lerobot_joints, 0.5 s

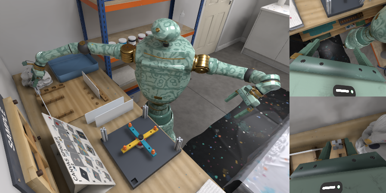R joints 88 95 -99 38 134 -54 -10, 290 -888 118, 42 -37 -83, -65 -76 1, 44. L joints -24 80 61 110 163 -122 -9, 361 411 274, 15 -54 -83, -96 -27 1, 110. Torso joints 287. Base. Camera 1084 52 934, -72 -12 -68, -20 98 4
{"right_j1.pos": 87.7, "right_j2.pos": 95.1, "right_j3.pos": -98.6, "right_j4.pos": 38.3, "right_j5.pos": 134.4, "right_j6.pos": -54.4, "right_j7.pos": -10.4, "right_grip.pos": 40, "left_j1.pos": -24.5, "left_j2.pos": 80.0, "left_j3.pos": 60.6, "left_j4.pos": 110.4, "left_j5.pos": 163.1, "left_j6.pos": -121.8, "left_j7.pos": -9.5, "left_grip.pos": 100, "t1.pos": 287.0, "forward.pos": 0.0, "left.pos": 0.0, "turn_left.pos": 0.0}

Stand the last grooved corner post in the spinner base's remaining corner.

{"right_j1.pos": 87.7, "right_j2.pos": 95.3, "right_j3.pos": -98.4, "right_j4.pos": 38.6, "right_j5.pos": 134.2, "right_j6.pos": -54.4, "right_j7.pos": -10.2, "right_grip.pos": 16, "left_j1.pos": -24.5, "left_j2.pos": 80.0, "left_j3.pos": 60.6, "left_j4.pos": 110.4, "left_j5.pos": 163.2, "left_j6.pos": -121.9, "left_j7.pos": -9.4, "left_grip.pos": 100, "t1.pos": 287.0, "forward.pos": 0.2, "left.pos": 0.1, "turn_left.pos": 0.0}
